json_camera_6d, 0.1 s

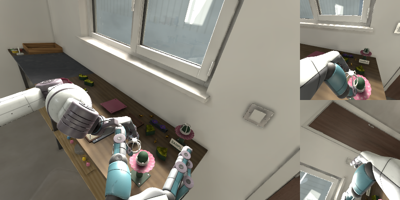R 5 93 290, 19 -56 81, 95 32 0, 119, tips 21 -14 152, 30 130 154, 6 130 155. L -70 178 573, 40 84 38, -20 48 -85, 35, tips 22 -19 154, 21 -96 155, 9 -54 84. Base. Camera 658, 15 -84 -52
{"right": {"position": [0.005, 0.093, 0.290], "rotation": [0.256, -0.764, -0.592, 0.948, 0.319, -0.001], "gripper": 0.119, "thumb": [0.021, -0.014, 0.152], "index": [0.030, 0.130, 0.154], "middle": [0.006, 0.130, 0.155]}, "left": {"position": [-0.070, 0.178, 0.573], "rotation": [0.895, -0.260, -0.361, -0.203, 0.484, -0.851], "gripper": 0.035, "thumb": [0.022, -0.019, 0.154], "index": [0.021, -0.096, 0.155], "middle": [0.009, -0.054, 0.084]}, "base": [0.000, 0.000, 0.000]}

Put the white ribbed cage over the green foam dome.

{"right": {"position": [0.006, 0.094, 0.290], "rotation": [0.257, -0.764, -0.592, 0.948, 0.319, 0.000], "gripper": 0.119, "thumb": [0.021, -0.014, 0.152], "index": [0.030, 0.130, 0.154], "middle": [0.006, 0.130, 0.155]}, "left": {"position": [-0.037, 0.191, 0.572], "rotation": [0.896, -0.259, -0.360, -0.198, 0.493, -0.847], "gripper": 0.021, "thumb": [0.022, -0.024, 0.153], "index": [0.021, -0.091, 0.155], "middle": [0.009, -0.054, 0.083]}, "base": [0.000, 0.000, 0.000]}
